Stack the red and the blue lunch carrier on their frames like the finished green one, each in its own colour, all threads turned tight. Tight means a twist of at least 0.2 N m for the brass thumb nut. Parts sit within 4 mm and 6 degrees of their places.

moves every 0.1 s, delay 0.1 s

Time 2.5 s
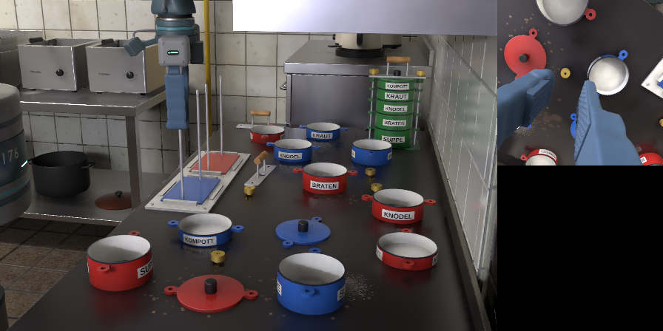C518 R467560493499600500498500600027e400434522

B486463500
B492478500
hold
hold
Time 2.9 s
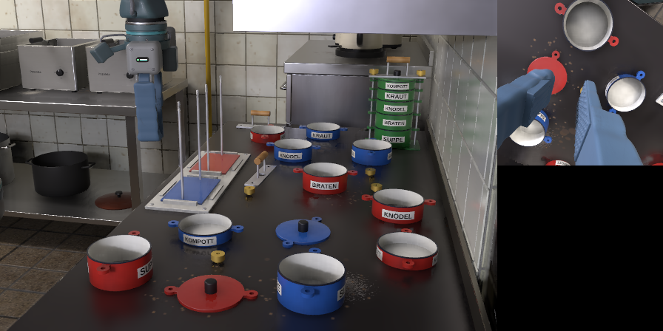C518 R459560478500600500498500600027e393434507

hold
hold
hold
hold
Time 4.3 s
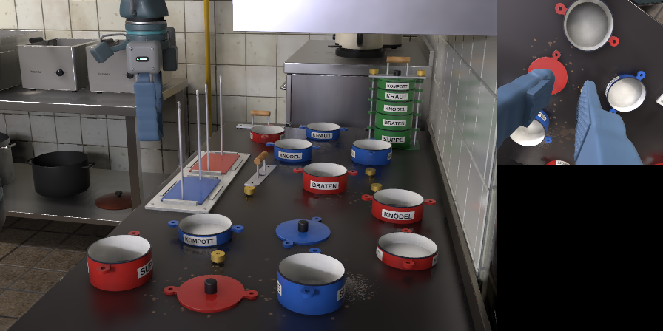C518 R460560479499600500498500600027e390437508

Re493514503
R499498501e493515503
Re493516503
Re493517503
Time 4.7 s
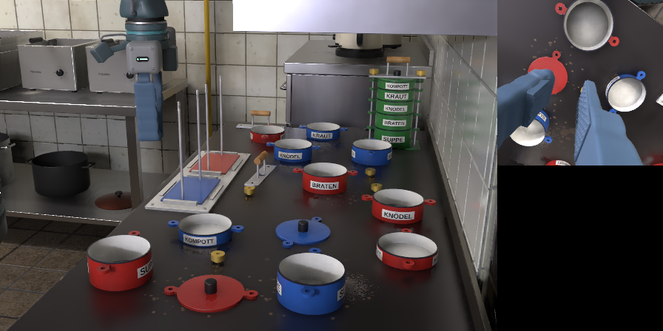C518 R460560479500600500498500600027e387443509

Re493518503
Re493518503
Re494518503
Re494518502
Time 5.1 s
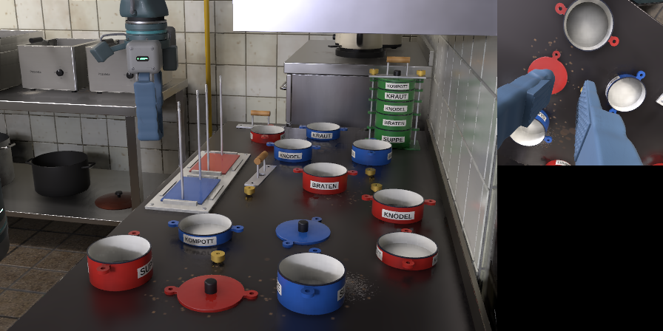C518 R460560479500600500498500600027e383449511

Re494518502
Re495519502
Re496518502
Re497516501
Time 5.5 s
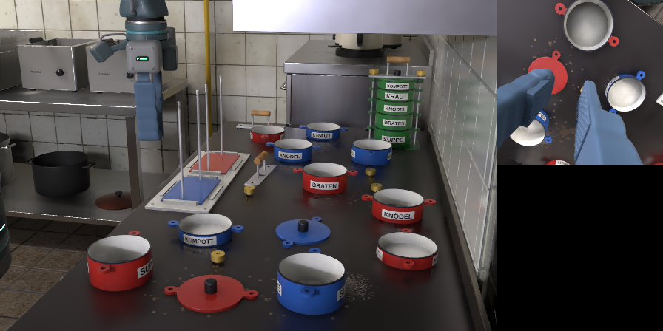C518 R460560479499600500498500600027e380456512

Re498513501
Re499511501
Re499509500
R499500501
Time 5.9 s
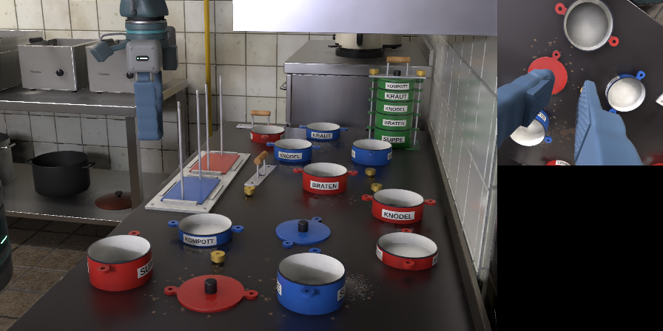C518 R460560479499600500498500600027e378461513

Re501505500
hold
hold
hold
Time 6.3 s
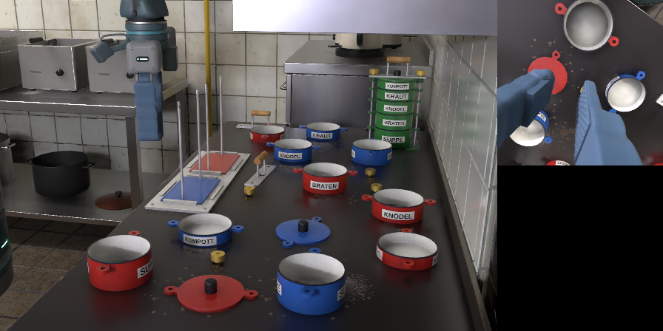C518 R460560479499600500498500600027e378463513

hold
R504503499500497500500
R511507497500494500500
R520513495500489499500
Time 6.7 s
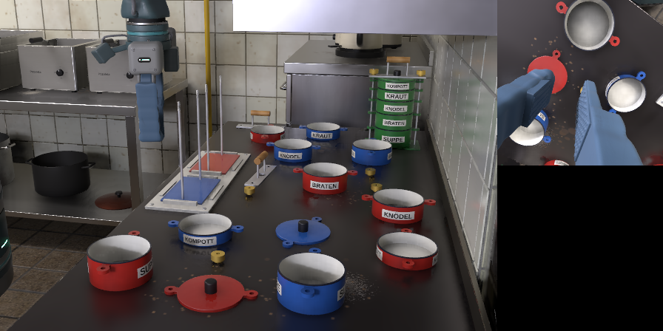C518 R460560478499600500496500600027e378463513

R526517494501486499500
R531521492501483499500
R535523491500482499500
R536524491500481499500
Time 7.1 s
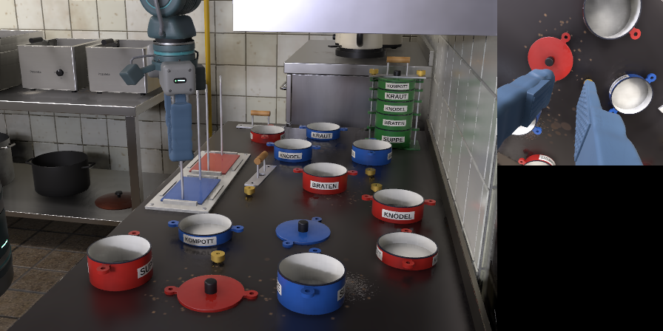C518 R472568475500600501475499597027e388470509

R536524492500481499500
R536524491500481498500
R536524491501481498500
R536524492501481499500
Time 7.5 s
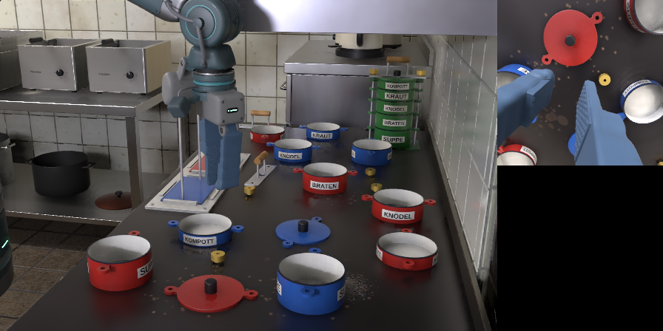C518 R488579471500600502449498586027e402483504

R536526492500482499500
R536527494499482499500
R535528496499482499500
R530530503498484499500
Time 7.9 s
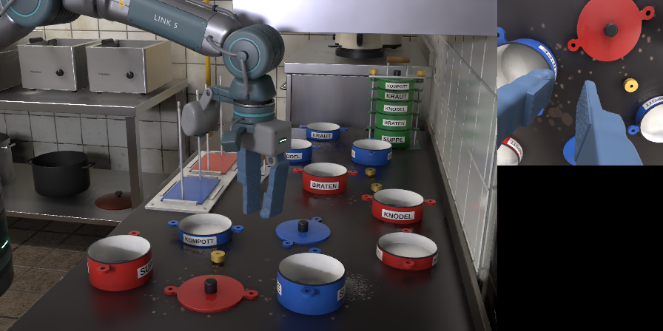C518 R503590467499600503428498570027e415502500

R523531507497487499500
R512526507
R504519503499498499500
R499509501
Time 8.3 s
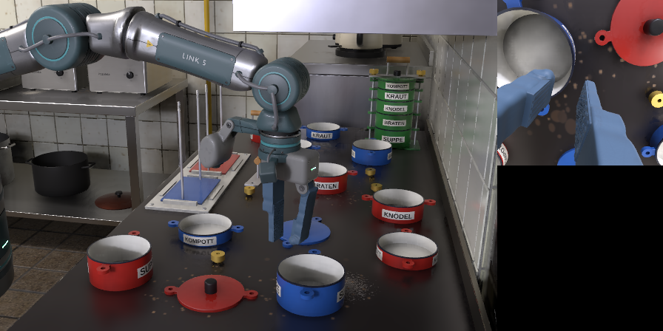C518 R511602469499600500419499558027e423520500

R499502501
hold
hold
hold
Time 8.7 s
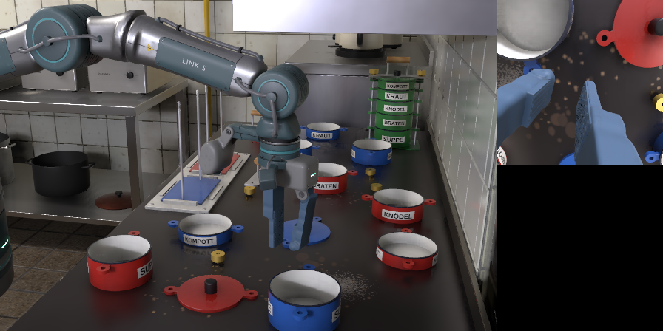C518 R511604469500600500419500558027e423521500

hold
R496499493
R494499484
R492499473
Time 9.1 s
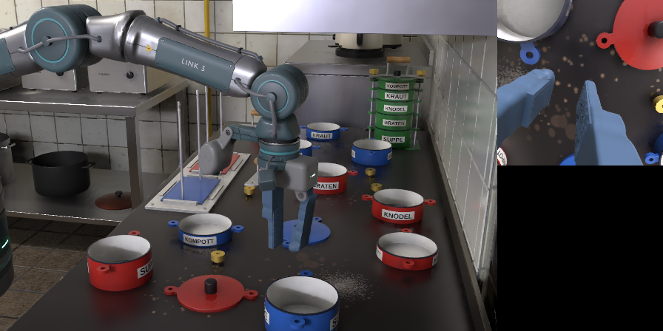C518 R511604467500600500419500558027e423521500

R491499470
R491499473
R493499480
R496498490499500500500
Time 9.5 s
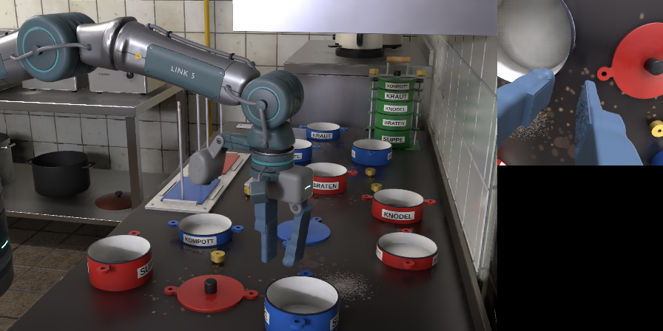C518 R508604456500600501419500558027e422523494

hold
hold
hold
hold
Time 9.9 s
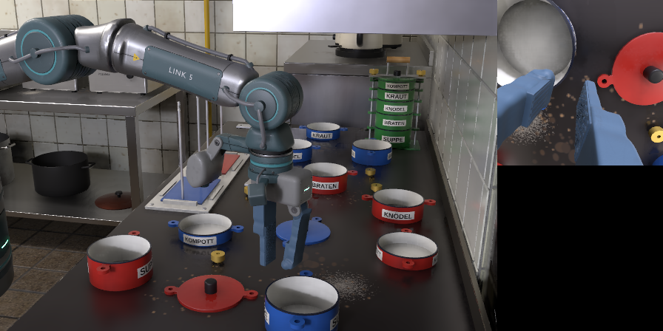C518 R507604454500600500419500558027e422524492

R497499496500501500500
R496498491
R495498488500502500500
R495499490
R496499494
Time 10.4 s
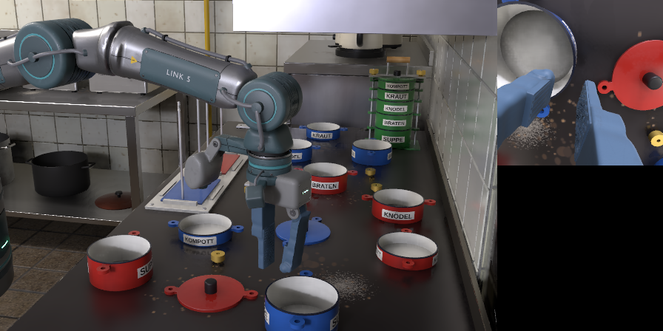C518 R507604451500600500420500559027e421526491

hold
hold
hold
hold
R498507500500499500500
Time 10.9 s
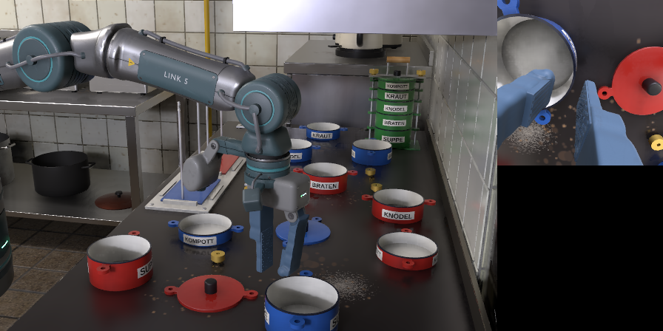C518 R506604449500600500420500560027e421527490

R497515500499498501500
R497520500
R498517501500499500500
R499515500
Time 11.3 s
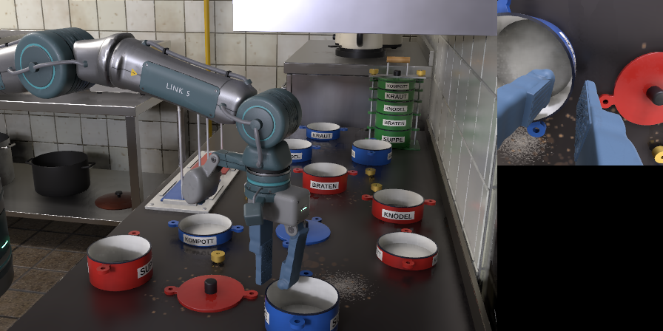C518 R506610448499600500419499558027e422529490

R500512499
R502510499
R502507499
R501505499
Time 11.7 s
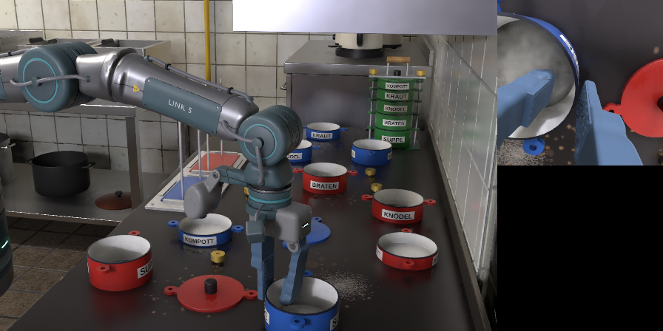C518 R506616447499600500419499558027e422535489

R500503500
R499502501
hold
hold
